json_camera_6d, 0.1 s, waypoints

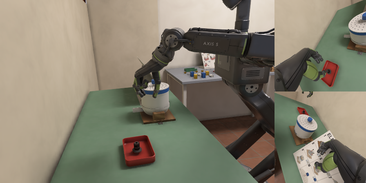R 155 -169 1218, 7 95 30, -75 25 -61, 32, tips 15 23 124, 24 70 126, 6 71 125, -10 41 66, -21 39 59. L 42 8 695, 6 95 31, 88 9 -47, 33, tips 15 -23 124, 24 -71 125, 6 -71 125, -10 -40 66, -22 -39 59. Base. Camera 457, -7 -95 -31
{"right": {"position": [0.155, -0.169, 1.218], "rotation": [0.655, 0.189, -0.732, -0.753, 0.248, -0.610], "gripper": 0.032, "thumb": [0.015, 0.023, 0.124], "index": [0.024, 0.070, 0.126], "middle": [0.006, 0.071, 0.125], "ring": [-0.010, 0.041, 0.066], "little": [-0.021, 0.039, 0.059]}, "left": {"position": [0.042, 0.008, 0.695], "rotation": [0.471, -0.303, 0.828, 0.880, 0.095, -0.466], "gripper": 0.033, "thumb": [0.015, -0.023, 0.124], "index": [0.024, -0.071, 0.125], "middle": [0.006, -0.071, 0.125], "ring": [-0.010, -0.040, 0.066], "little": [-0.022, -0.039, 0.059]}, "base": [0.000, 0.000, 0.000]}

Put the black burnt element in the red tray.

{"done": true}
